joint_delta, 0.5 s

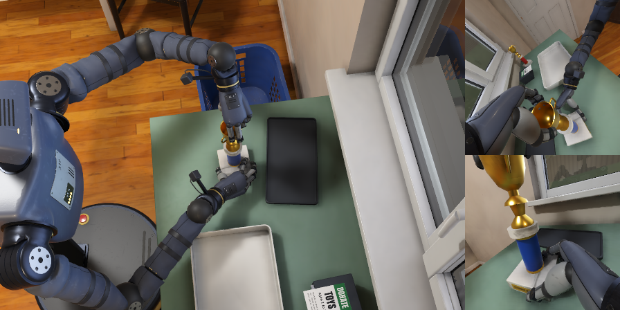R joints 30 8 -53 85 -151 30 -125, 543 156 24, 0 78 -63, 97 16 20, 82, tips 17 0 126, 23 89 129, 4 104 126, -12 102 122, -28 99 105. L joints 68 42 -46 93 94 -88 -30, 547 173 238, 0 0 -100, -26 97 0, 49, tips 21 -13 125, 23 -77 125, 5 -77 125, -10 -43 56, -22 -42 51. Torso joints 629. Base. Camera 590 -575 1607, -3 44 -90, 100 -3 -4

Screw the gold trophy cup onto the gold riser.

R519502489490528508494499t500498500i500502500m500499500r500502500l500501499 L503505502513492505531508t501505500i500495500m500495500r500500500l500500500
